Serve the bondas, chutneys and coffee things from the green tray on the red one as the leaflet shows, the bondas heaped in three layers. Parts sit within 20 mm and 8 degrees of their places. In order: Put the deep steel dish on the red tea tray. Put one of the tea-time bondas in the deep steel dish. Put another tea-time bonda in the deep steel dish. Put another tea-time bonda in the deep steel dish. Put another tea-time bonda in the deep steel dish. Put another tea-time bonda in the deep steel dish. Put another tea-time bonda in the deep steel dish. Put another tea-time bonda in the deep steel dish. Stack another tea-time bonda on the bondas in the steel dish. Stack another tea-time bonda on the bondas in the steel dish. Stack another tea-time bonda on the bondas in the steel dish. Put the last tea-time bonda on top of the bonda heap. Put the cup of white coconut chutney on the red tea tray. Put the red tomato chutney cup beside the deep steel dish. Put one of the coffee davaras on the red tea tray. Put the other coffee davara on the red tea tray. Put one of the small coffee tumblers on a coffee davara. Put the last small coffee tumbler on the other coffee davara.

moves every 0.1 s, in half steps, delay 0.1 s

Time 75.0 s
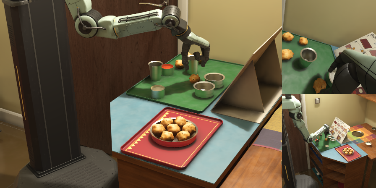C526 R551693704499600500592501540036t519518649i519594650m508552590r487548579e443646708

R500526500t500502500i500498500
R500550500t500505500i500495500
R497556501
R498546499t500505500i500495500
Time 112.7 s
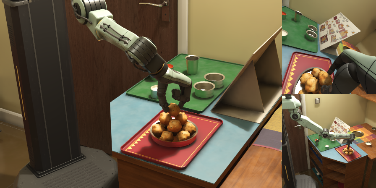C526 R523686597500600501588500548021t520528648i520583650m508552582r486550572e453613649

hold
Rt500504500i501495499
hold
hold
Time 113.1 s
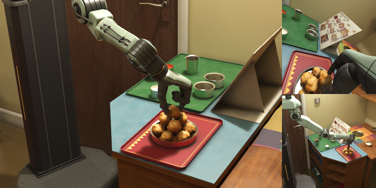C526 R523687597500600500588500548021t519528649i520583650m508552582r486550572e453613649

R500502500t500501500i500499500
Rt500500499i499501500
Rt500499499i499502500
R500500500t500499500
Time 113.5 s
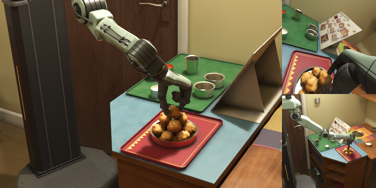C526 R523687597500600500588500548022t519527649i520583650m508552582r486550572e453613649

R500494500t500498500i500502500
R500490500t500497500i500503500
R500482500t501494500i500507500m500500502r500499502
R500474500t501491500i500509500m500500505r500499505
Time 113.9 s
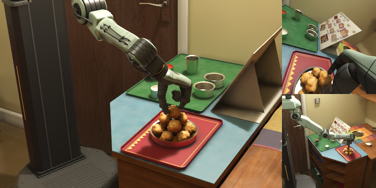C526 R523686597500600500588500548026t519524648i520586650m508552582r486550572e452614649

R500462500t501494500m500500506r500499506
R500454500t500497500m500500505
R500454500r501500503
R500464500m500500502
